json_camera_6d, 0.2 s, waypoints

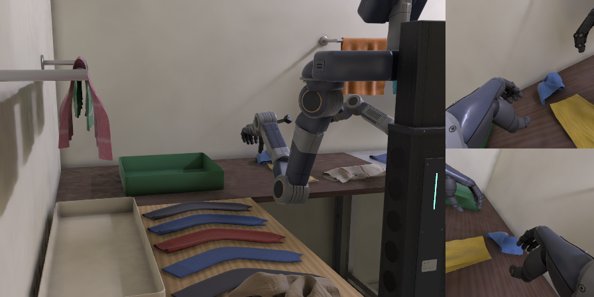R 353 -53 2081, -45 87 22, -79 -50 37, 45, tips 15 16 124, 21 77 125, 4 77 125, -13 78 122, -28 79 109. L 137 -12 1959, 3 76 65, 31 61 -73, 45, tips 15 -17 125, 21 -77 126, 4 -77 126, -12 -78 122, -28 -79 109. Base. Camera 468, 0 -98 -19
{"right": {"position": [0.353, -0.053, 2.081], "rotation": [-0.428, 0.012, -0.904, -0.785, -0.500, 0.365], "gripper": 0.045, "thumb": [0.015, 0.016, 0.124], "index": [0.021, 0.077, 0.125], "middle": [0.004, 0.077, 0.125], "ring": [-0.013, 0.078, 0.122], "little": [-0.028, 0.079, 0.109]}, "left": {"position": [0.137, -0.012, 1.959], "rotation": [0.952, -0.222, 0.212, 0.305, 0.611, -0.731], "gripper": 0.045, "thumb": [0.015, -0.017, 0.125], "index": [0.021, -0.077, 0.126], "middle": [0.004, -0.077, 0.126], "ring": [-0.012, -0.078, 0.122], "little": [-0.028, -0.079, 0.109]}, "base": [0.000, 0.000, 0.000]}

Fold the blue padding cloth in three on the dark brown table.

{"right": {"position": [0.354, -0.054, 2.080], "rotation": [-0.427, 0.013, -0.904, -0.785, -0.502, 0.363], "gripper": 0.045, "thumb": [0.015, 0.016, 0.125], "index": [0.021, 0.077, 0.125], "middle": [0.004, 0.077, 0.126], "ring": [-0.013, 0.077, 0.122], "little": [-0.028, 0.079, 0.109]}, "left": {"position": [0.138, -0.013, 1.958], "rotation": [0.952, -0.222, 0.212, 0.305, 0.612, -0.729], "gripper": 0.045, "thumb": [0.015, -0.017, 0.125], "index": [0.021, -0.077, 0.126], "middle": [0.004, -0.077, 0.126], "ring": [-0.012, -0.078, 0.122], "little": [-0.028, -0.079, 0.109]}, "base": [0.036, -0.008, 0.000]}
